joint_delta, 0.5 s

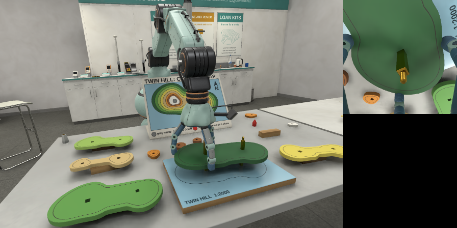R joints 4 61 60 1 55 54, 654 -42 877, 0 0 -100, 52 -85 0, 131, tips 0 -79 147, 62 35 148, -61 34 148. Torso joints 322. Base. Camera 1064 -228 1128, -93 25 -28, 28 96 -5

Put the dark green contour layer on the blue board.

R501537489503472497485t501539504i449470495m549473495
